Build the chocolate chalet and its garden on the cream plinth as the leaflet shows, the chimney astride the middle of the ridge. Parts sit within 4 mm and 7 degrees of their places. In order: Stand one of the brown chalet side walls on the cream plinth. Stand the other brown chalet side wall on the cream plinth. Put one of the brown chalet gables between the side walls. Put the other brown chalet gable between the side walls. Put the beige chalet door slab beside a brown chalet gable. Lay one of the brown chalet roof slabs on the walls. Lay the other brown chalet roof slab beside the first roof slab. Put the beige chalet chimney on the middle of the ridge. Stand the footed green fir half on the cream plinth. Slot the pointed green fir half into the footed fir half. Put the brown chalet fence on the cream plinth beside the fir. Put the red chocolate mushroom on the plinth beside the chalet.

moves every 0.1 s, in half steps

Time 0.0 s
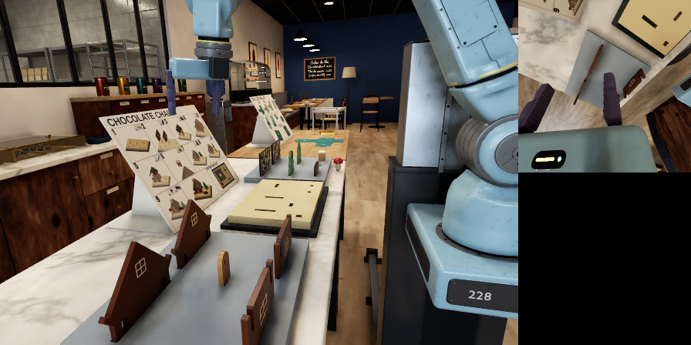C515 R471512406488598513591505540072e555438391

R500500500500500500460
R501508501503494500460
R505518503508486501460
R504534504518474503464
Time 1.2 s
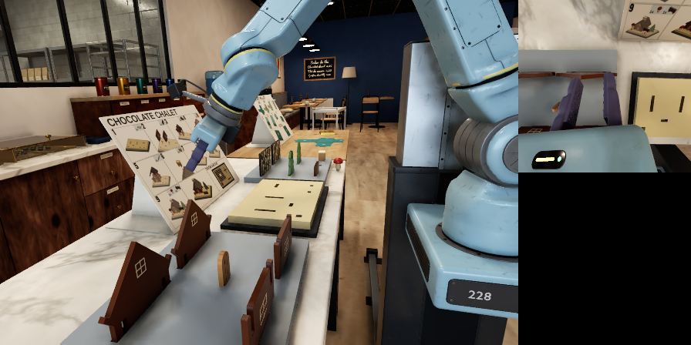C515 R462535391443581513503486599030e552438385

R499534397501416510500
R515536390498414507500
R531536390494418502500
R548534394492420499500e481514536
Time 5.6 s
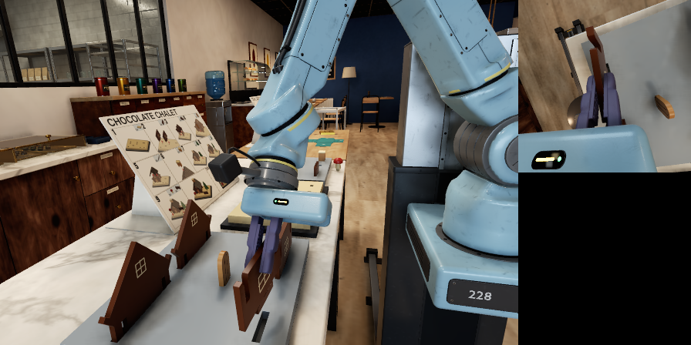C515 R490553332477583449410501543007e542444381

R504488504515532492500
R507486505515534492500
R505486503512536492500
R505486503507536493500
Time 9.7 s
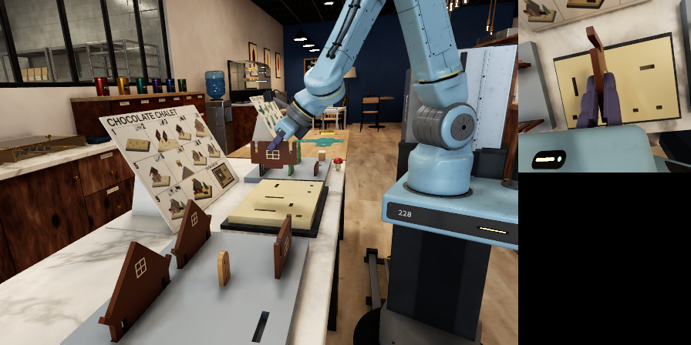C515 R501540446437575521531500595007e579434444

R496510498
R493522495
R492540494
R495552491500498500500
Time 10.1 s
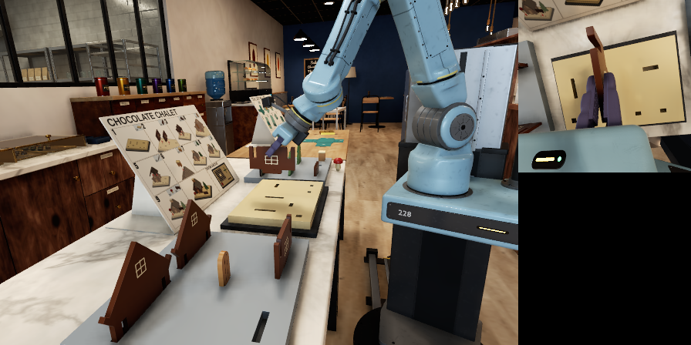C515 R499545445437575521531500595007e573437444

R499554493
R506548495
R507532499
R506518500
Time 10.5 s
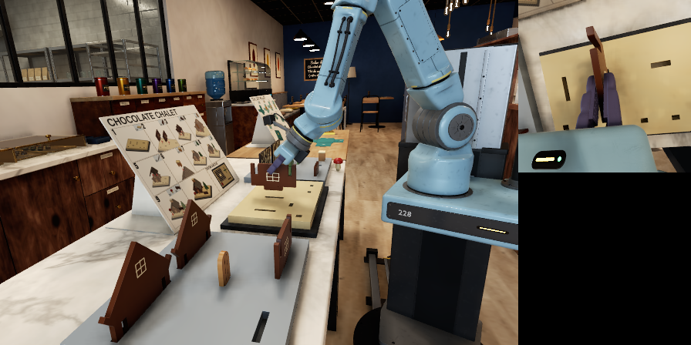C515 R500555445437575520531500595007e564441444

R503506500
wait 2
R500500500
hold
R500502500
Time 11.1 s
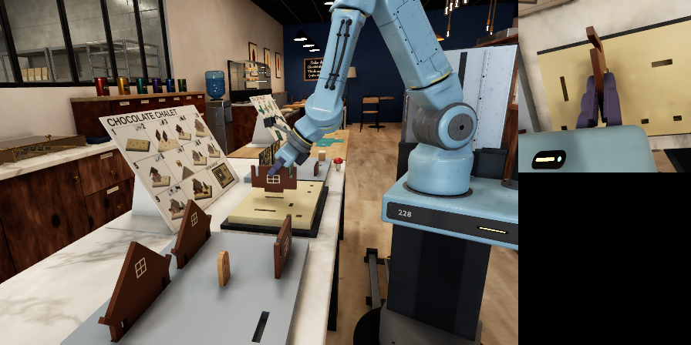C515 R500556444437575520531500595007e563442444

R500504500
R500508500
R500508500500498500500
R500510500
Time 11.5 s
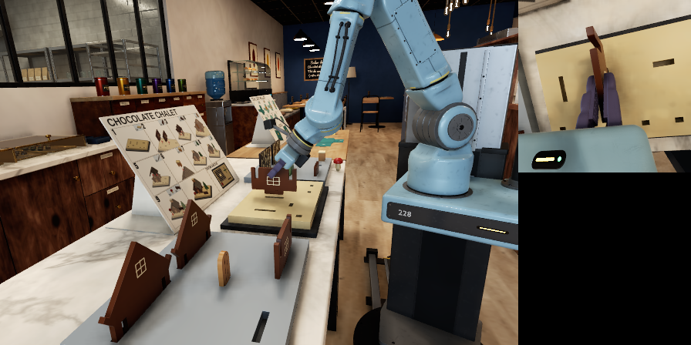C515 R500557444437575520530500595007e561443444

R500510500
R500510500
R500510500
R500510500
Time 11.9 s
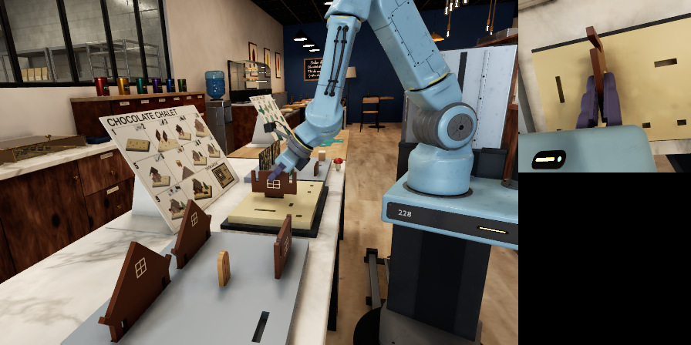C515 R500559445437575520530500595007e559444444

R499510499
R500510500
R500508500
R500506500
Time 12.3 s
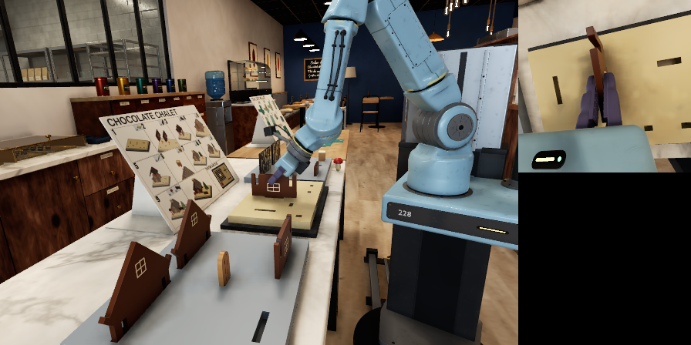C515 R500562444437575520530500595007e557446444

R500504500
hold
R500502500
hold
hold
R500500500
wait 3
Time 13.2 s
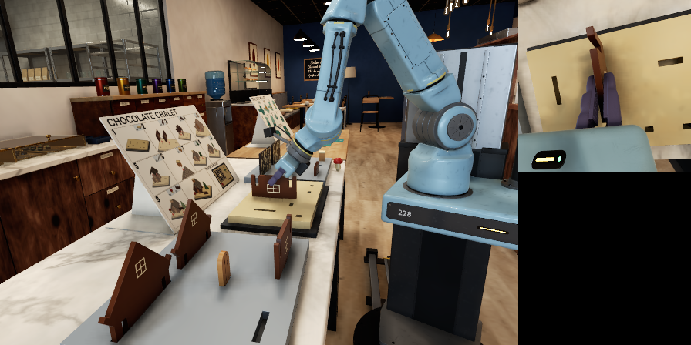C515 R500562444437575520530500595007e556446444

R500500500500500500510
hold
hold
hold
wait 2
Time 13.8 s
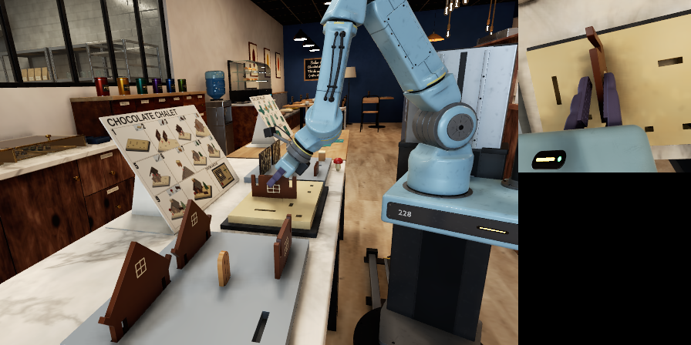C515 R500562444437575520530500595017e556446444

R501498501
R506496500
R514486498
R523474496
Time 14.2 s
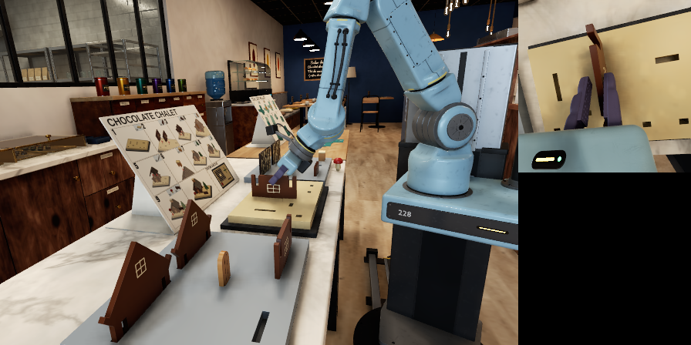C515 R502560444437575520530500595017e558445444

R530460492500498497500
R532450488499496493513
R525450480498490489500
R515460471495484486500
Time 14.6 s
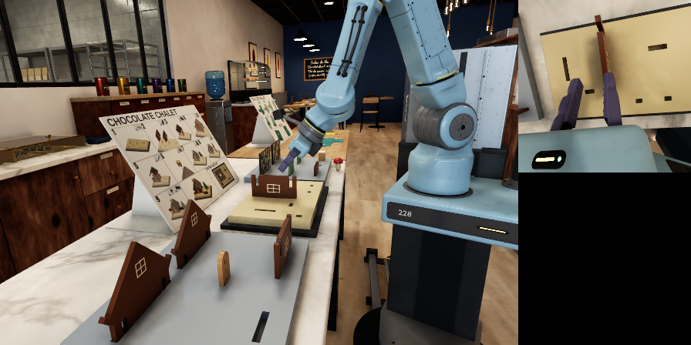C515 R508550441441579515524499597030e572437444

R505476458495480483500
R502488448497478484500
R502494445498478486500
R507498454498480489500
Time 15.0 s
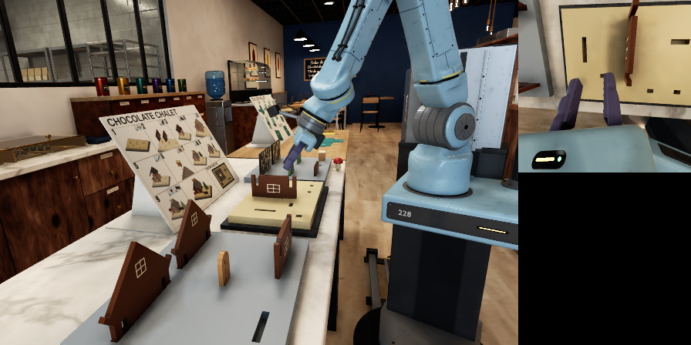C515 R509547430448586505508500600030e579435439

R511500458498482491500
R511500461499484493500
R517500453499478493500
R523502442501468492500
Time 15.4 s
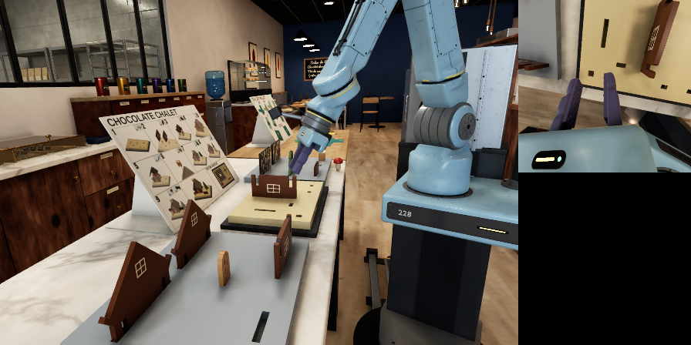C515 R512547420453588496492500600030e581435436

R522502440500464494500
R515504441500464497500
R505506445499464499500
R495510451499464501500e484508482
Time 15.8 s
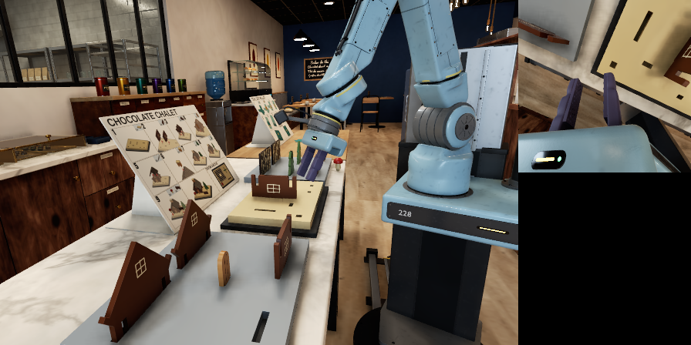C515 R515548408457589484466501594030e579435438

R486512459497466503500e492512454
R484510461497468505500e493514447
R480510465495470507500
R477508465494468508500
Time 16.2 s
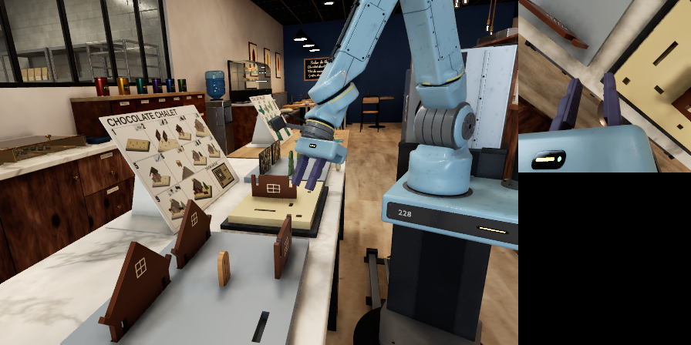C515 R511551399459587471444501583030e576438428

R477510462492466509500
R477510462492464509500
R480510462492466509500
R480508465491466508500
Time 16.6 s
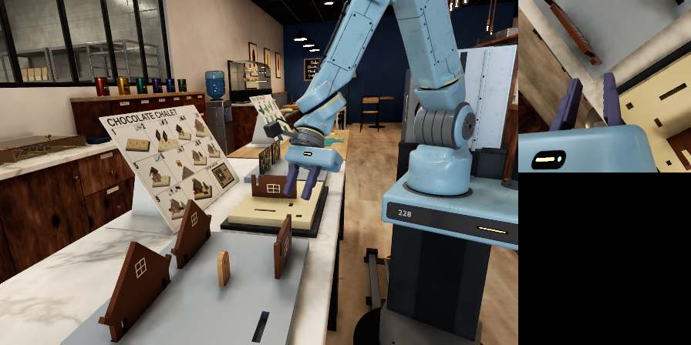C515 R506553391463582456424501565030e570442424

R482508465488466508500
R482508468488466508500
R482508465488466508500
R484510466490466506500
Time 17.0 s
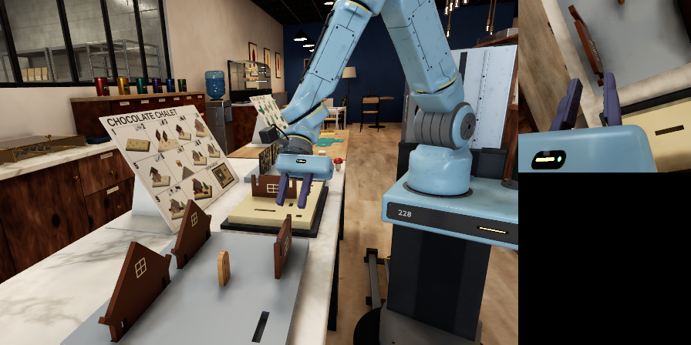C515 R502555383472576441410501544030e562447422

R485510468488470505500
R486512469490476504500
R489514475494482502500
R493512483497490503500
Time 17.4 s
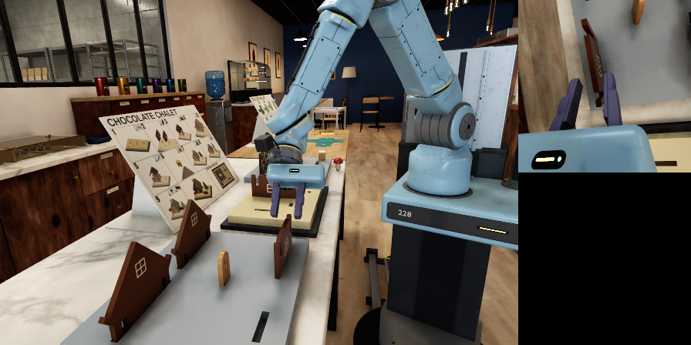C515 R500557377481571433404500528030e555452421

R497510487499496501500
R499504493
hold
hold
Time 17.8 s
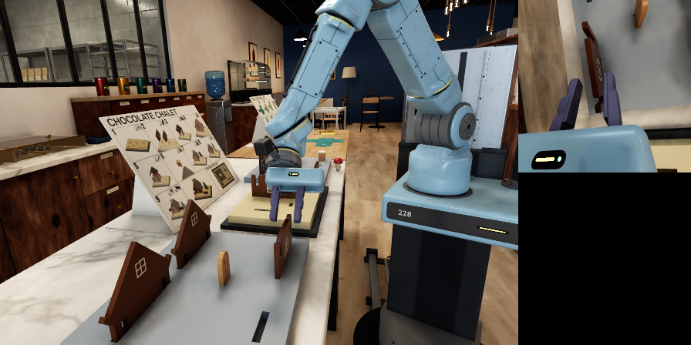C515 R499558376481571432404500527030e553454420

hold
R500506494
R501512489
R503520482
R504524478500498500500
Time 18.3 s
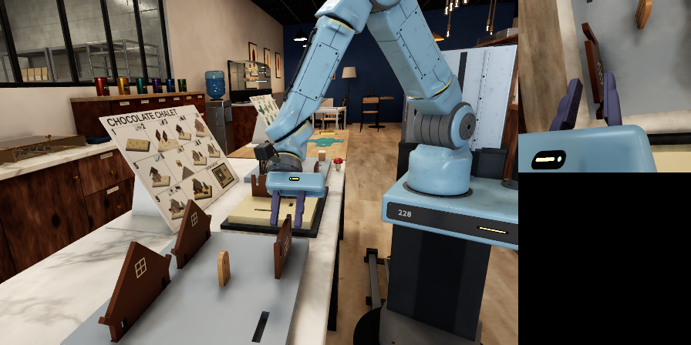C515 R500561374481571432404500527030e552455419

R504522478
R503516482
R502510487
R503504495
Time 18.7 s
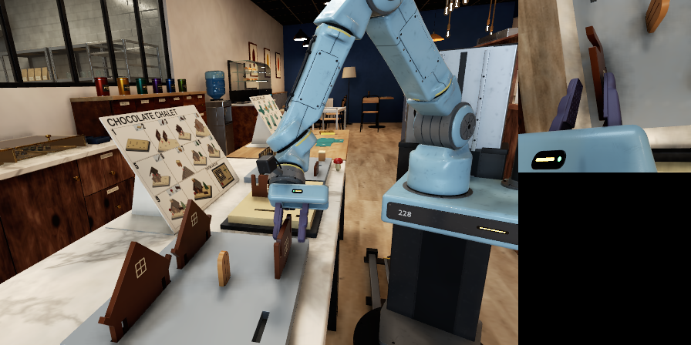C515 R500564370482571432404500526030e551458416

R503502497
hold
R500500500
R499500501500500500478
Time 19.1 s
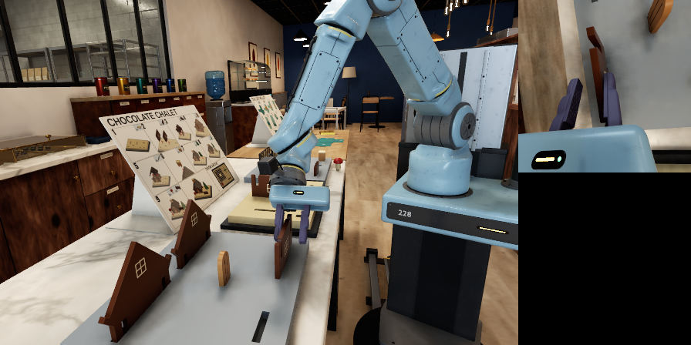C515 R501565370482571432404500526030e551458415

hold
R500500500
hold
hold
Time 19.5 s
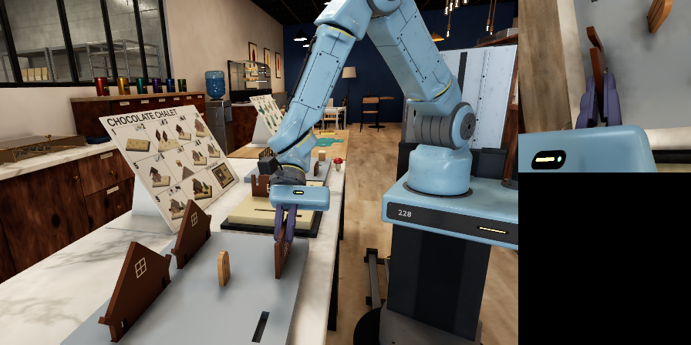C515 R501565370482571432404500526008e551458416

R500500500500500500497
hold
hold
hold
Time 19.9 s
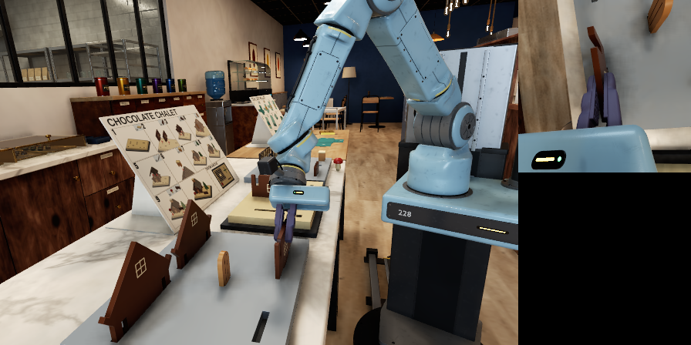C515 R501565370482571432404500526006e551458416

hold
R500494500
R500486500
R500474503500502500500
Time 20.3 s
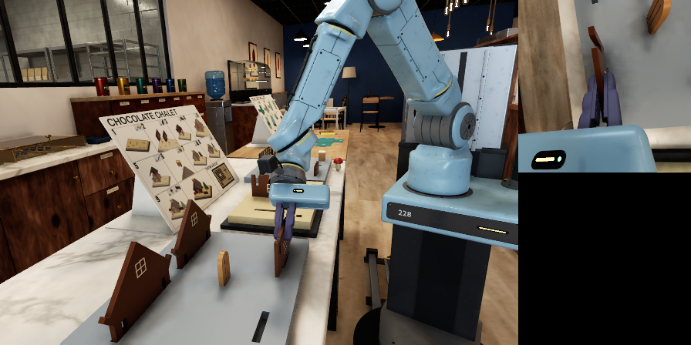C515 R501563370482571432404500526006e551457416

R500464506500504500500
R498462513500510500500
R496468520500518500500
R494480529500528500500
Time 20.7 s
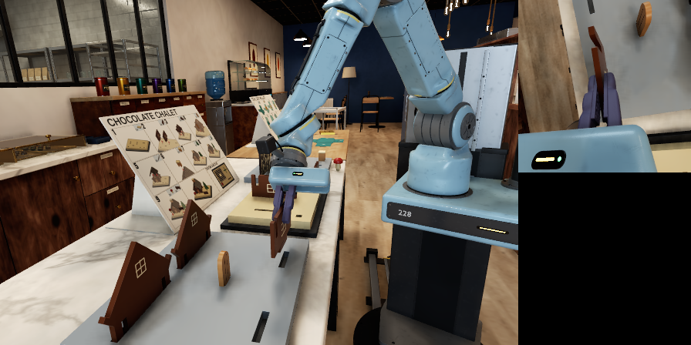C515 R500556372476571434406500534005e557452419

R492490536500534500500
R492496539500536500500
R493498541500538500500
R493498543500538500500
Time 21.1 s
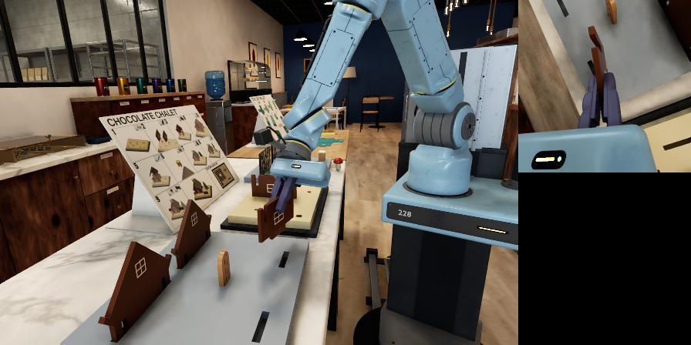C515 R498555381459571443419501558005e561449419

R493496543500538500500
R492498542500538500500
R492498542500538500500
R493498543500538500500
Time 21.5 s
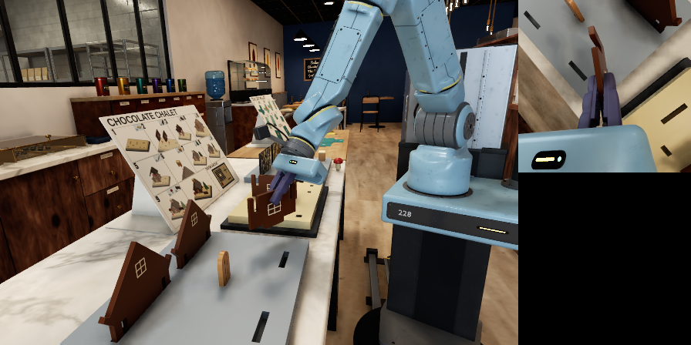C515 R497554390445571456438501579005e566447417

R493498543500538500500
R495498542500538500500
R493498543500538500500
R494498545501536501500
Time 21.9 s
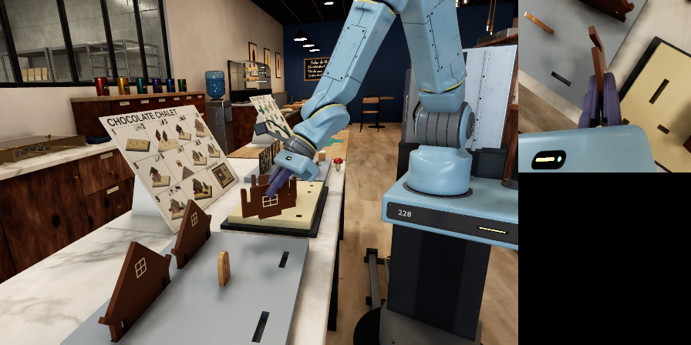C515 R495554400435571473463501593005e570447412

R496498544501536501500
R495496542500538500500
R496498544500538500500
R496498544500538500500
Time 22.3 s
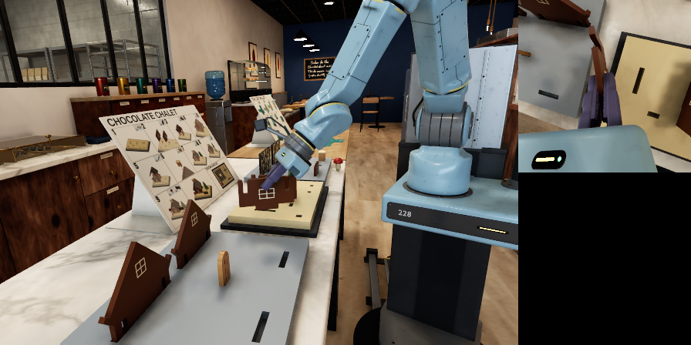C515 R494553409430571493490501600005e573448406

R496500544500538500500
R496500544501538501500
R496502541501536501500
R498506534500530500500
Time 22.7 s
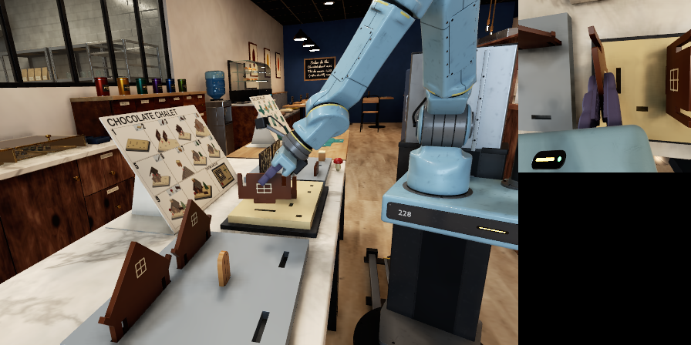C515 R493553419430571513519501598005e576452398

R498512525500522500500
R499514517500514500500
R500510506
R500506503501502499500
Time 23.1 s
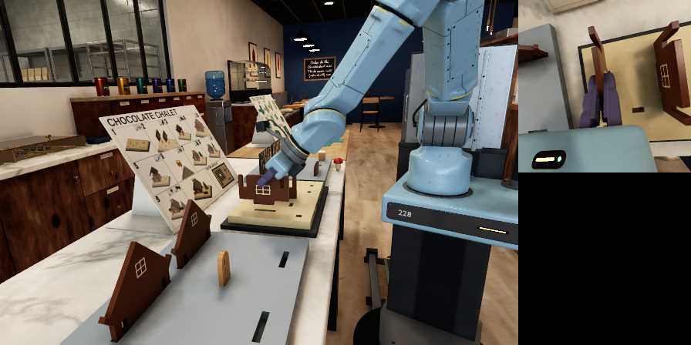C515 R493556423432571520530501595005e575455394

hold
hold
hold
hold
R500502500
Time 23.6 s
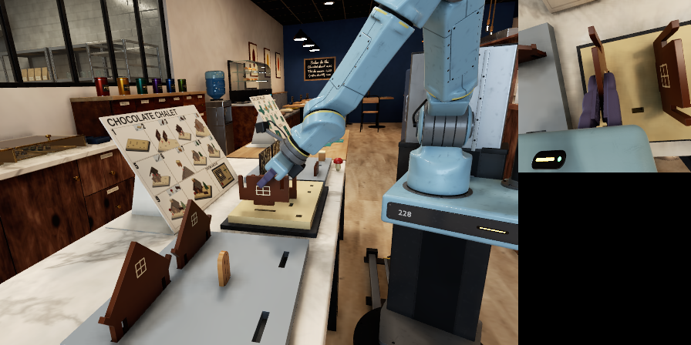C515 R493556423433571521530500595005e575456393

R500504500
R501506499
R501508499501500501500
R500510500
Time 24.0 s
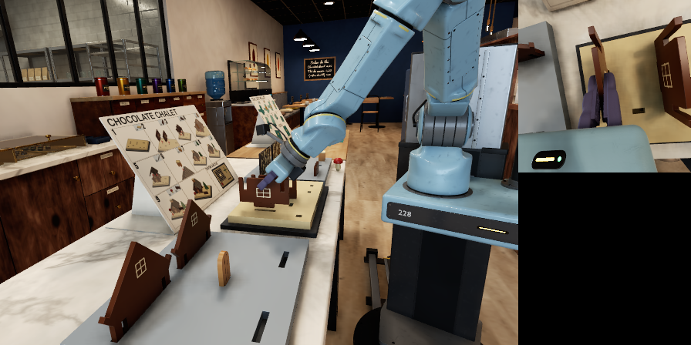C515 R493558423432571521530500595005e574457392

R501510501
R501508501
R501508499
R500510500
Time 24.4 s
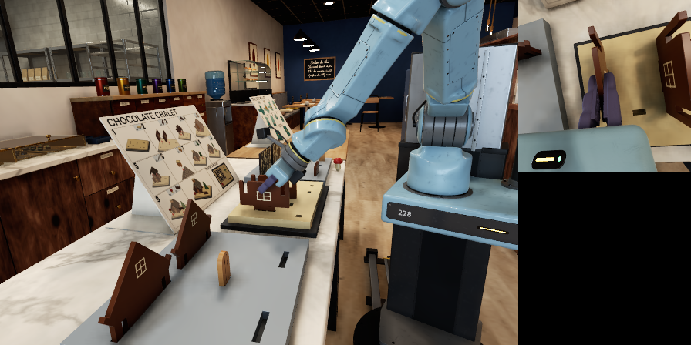C515 R493560423432571521530500595005e573458391

R500510500
R500500500
hold
hold
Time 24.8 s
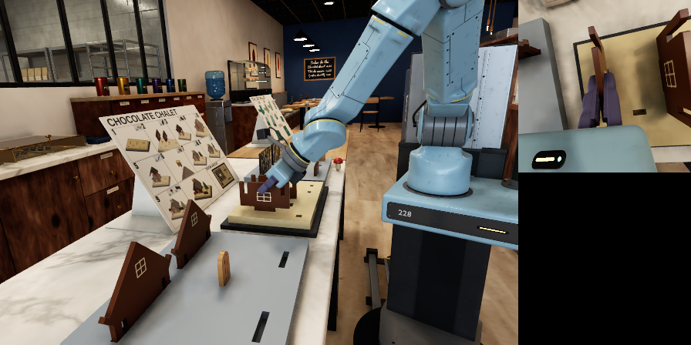C515 R493560423433571521530500595005e573459391

hold
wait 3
R500498500
R500494500
R500490500
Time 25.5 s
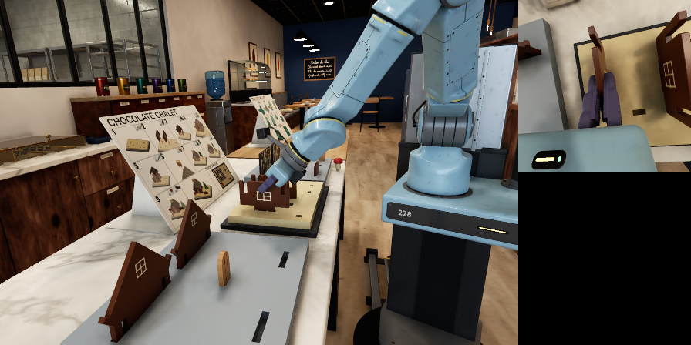C515 R493559423433571521530500595005e573458391

R500488500
R500486500500502500500
R500486500
R500490500
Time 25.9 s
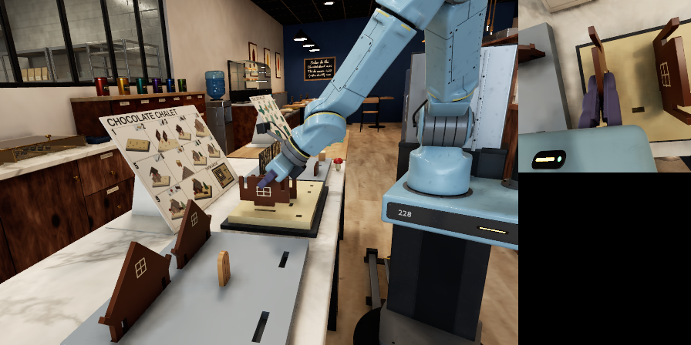C515 R493556423433571522531500595005e575457392

R500494500
hold
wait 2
R500502500
R500504500
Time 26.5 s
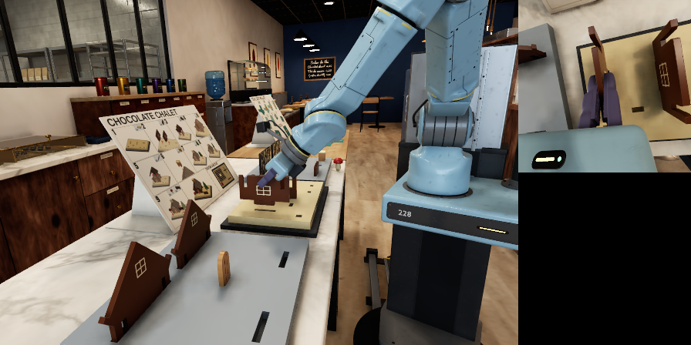C515 R493556423433571522531500595005e575457392

R500506500499500501500
R501508501
R501508501
R501510499
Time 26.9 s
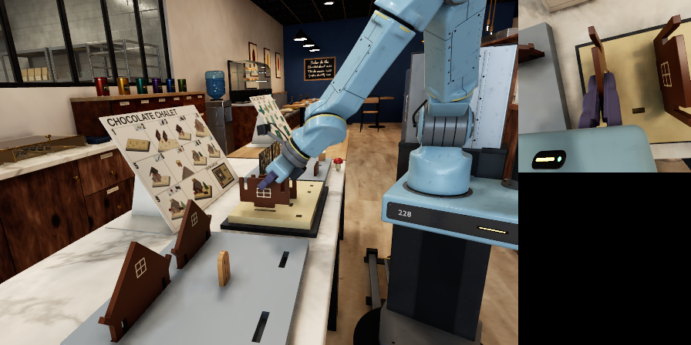C515 R493558423432571521531501595005e574457391

R501510499
R500510500
R500508500
R500508500
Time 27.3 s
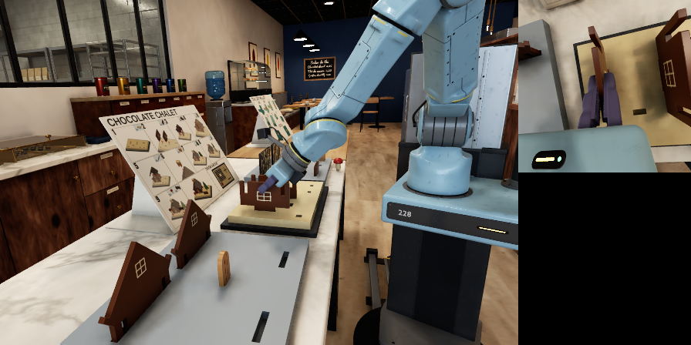C515 R494560423432570521531501595005e573459391

R500510500
R500510500
R500508500
R500506500
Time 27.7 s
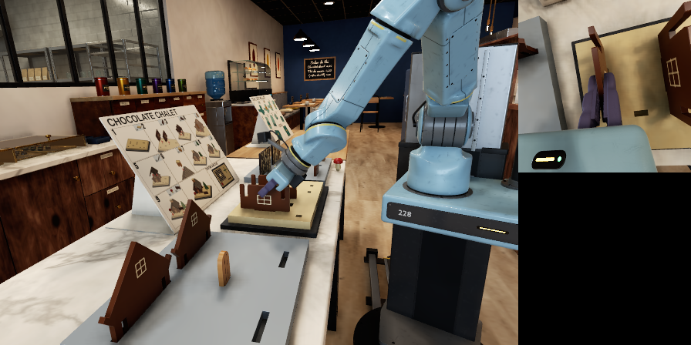C515 R494562423432571521531501595005e572460390

R500504500
hold
hold
R500500500
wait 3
R500500500500500500511
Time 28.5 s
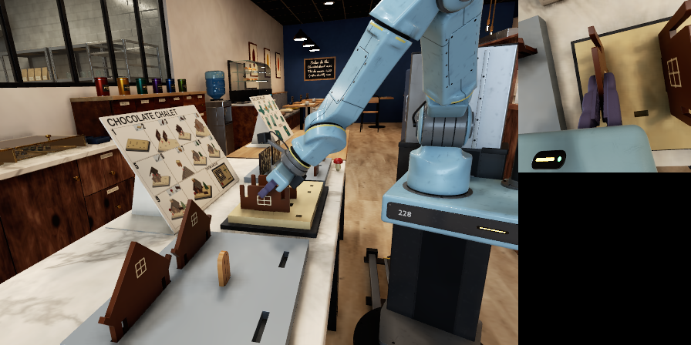C515 R494562423433571521531501595005e571460390

hold
hold
hold
hold
hold
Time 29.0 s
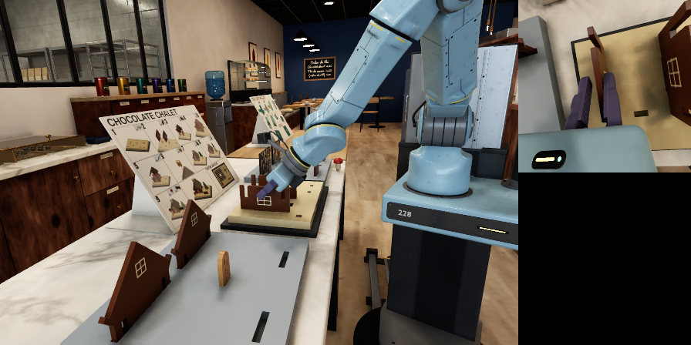C515 R494562423433571521531501595017e571460390

R503500500
R506498500
R517486498
R526472496
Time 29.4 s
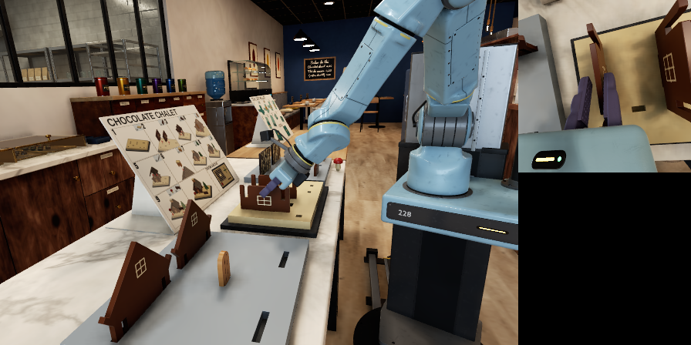C515 R496560422433571521531501595017e573459390

R533458489500496500500
R535448485501492501513
R521444481501486504500
R503444476501478507500
